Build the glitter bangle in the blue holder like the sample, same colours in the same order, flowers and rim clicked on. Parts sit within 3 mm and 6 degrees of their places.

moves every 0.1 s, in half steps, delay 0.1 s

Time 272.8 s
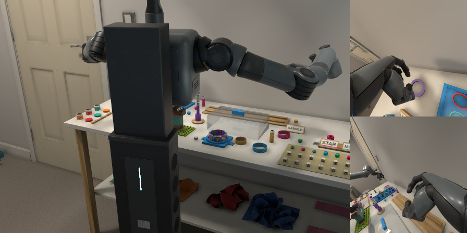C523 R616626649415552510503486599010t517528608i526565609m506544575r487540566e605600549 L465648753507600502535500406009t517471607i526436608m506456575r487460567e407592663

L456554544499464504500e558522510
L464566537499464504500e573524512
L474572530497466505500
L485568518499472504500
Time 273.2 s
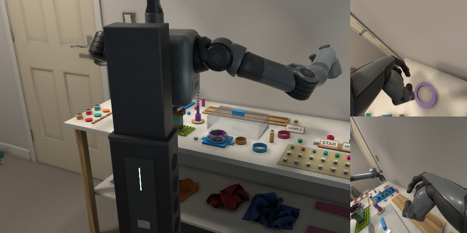C523 R615626649415552510503486599010t517528608i526565609m506544575r487540566e605600550 L454663763503600501562499422009t517471607i526436608m506456575r487460567e426598666

L492556509501482504500
L497532505501492502500
hold
hold
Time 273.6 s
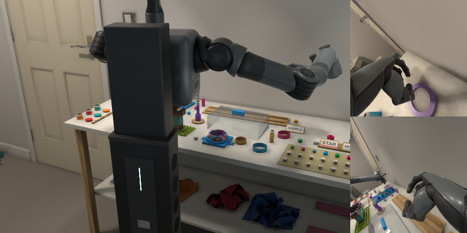C523 R616626649415552510503486599010t517528608i526565609m506544575r487540566e605600549 L452672765501600500571499430009t517471607i526436608m506456575r487460567e437601665

hold
hold
hold
L504506501500512500500
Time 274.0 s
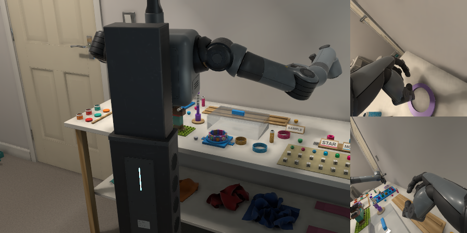C523 R616626649415552510503486599010t517528608i526565609m506544575r487540566e605600550 L452673765501600500571500430009t517471607i526436608m506456575r487460567e437601665

L507510502500526500500
L508514504501532502500
L510516505500534500500
L511516503500534500500
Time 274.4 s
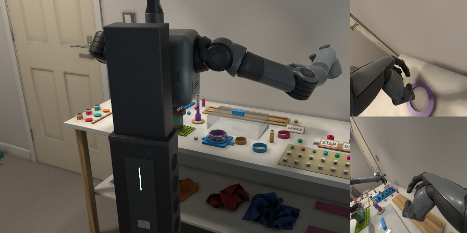C523 R615626649415552510503486599010t517528608i526565609m506544575r487540566e605600550 L454675766500600500554500416009t517471607i526436608m506456575r487460567e432602665

L509516503502534499500
L508518506502532499500
L508522504499526498500
L505526503499516498500
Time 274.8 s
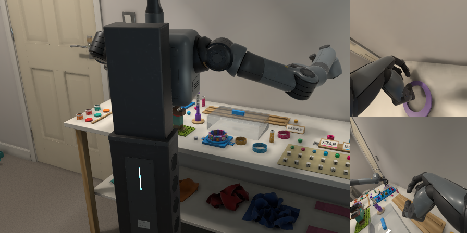C523 R615626648415552510503486599010t517528608i526565609m506544575r487540566e605600550 L456679767500600501534501406009t517471607i526436608m506456575r487460567e429603664

L504524501
L502514499
hold
hold
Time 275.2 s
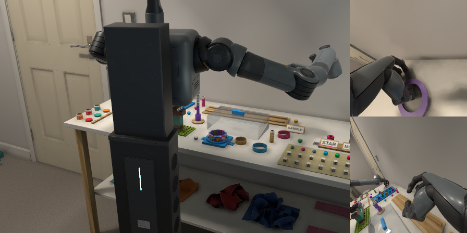C523 R616626649415552510503486599010t517528608i526565609m506544575r487540566e605600550 L456683767501600500530500405009t517471607i526436608m506456575r487460567e432605663

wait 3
Lt500496500i500504500
L500498500
Lt500496500i500504500
Li500504500
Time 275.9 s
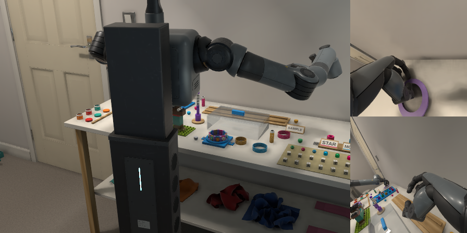C523 R616626648415552510503486599010t517528608i526565609m506544575r487540566e605600550 L456683767501600500530500405004t517468607i525439608m506456575r487460567e432605663

Lt500498500i500504500
Lt500498500i500504500
Lt500497500i500504500
Lt500501500i500500501
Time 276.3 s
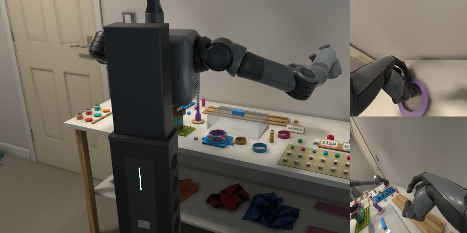C523 R616626648415552510503486599010t517528608i526565609m506544575r487540566e605600550 L456683767501600500530500405000t517466608i525444609m506456575r487460567e432605663

Lt500499499i500502499r500500499
Lt501496498i500504497m500500497r500500497
Li500505497
Lt501495498m500500497r500500497
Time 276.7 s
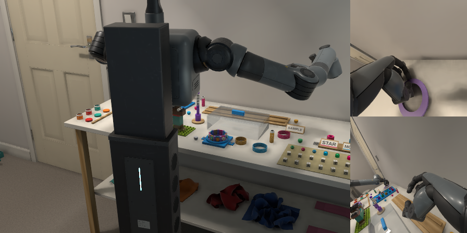C523 R616626649415552510503486599010t517528608i526565609m506544575r487540566e605600550 L456683767501600500530500405000t517466607i525444609m506456573r487460565e432605663

Lt501494498i500506497m500500497r500500497
Lm500500497r500500497
Lt501493498m500500497r500500497
hold
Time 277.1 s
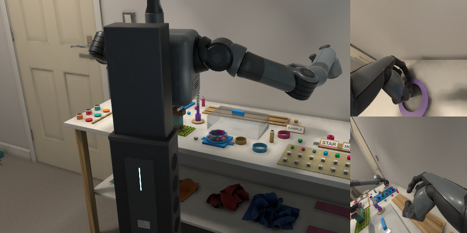C523 R616626648415552510503486599010t517528608i526565609m506544575r487540566e605600550 L456683767501600500530500405000t517466608i525444609m506456569r487460562e432605663

Lm500500497r500500497
hold
L499488498
L499464498t501494497m500500497r500499498
